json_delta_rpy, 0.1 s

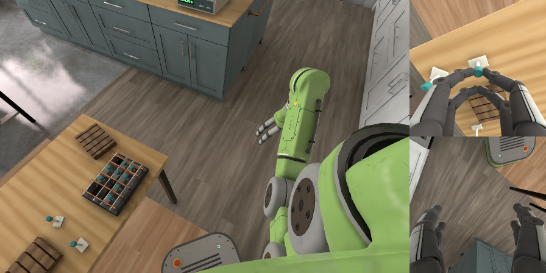R 384 -412 973, 0 0 -100, 19 98 0, 126, tips 18 -74 147, 18 74 147, -18 74 147, -18 -74 147. L 192 659 840, 0 0 -100, 93 36 0, 11, tips 18 14 145, 18 -13 146, -18 -5 142, -18 5 142. Base. Camera 98 -21 1594, 51 -18 -84, -32 -95 0

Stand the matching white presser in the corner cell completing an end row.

{"left": {"position": {"x": 3.5, "y": -4.1, "z": 12.8}, "grip": 0.00, "thumb": {"thumb_x": 0.0, "thumb_y": -1.1, "thumb_z": 0.1}, "index": {"index_x": 0.0, "index_y": 0.9, "index_z": -1.0}, "middle": {"middle_x": 0.0, "middle_y": -0.1, "middle_z": -1.0}, "ring": {"ring_x": 0.0, "ring_y": -1.2, "ring_z": -1.1}}}
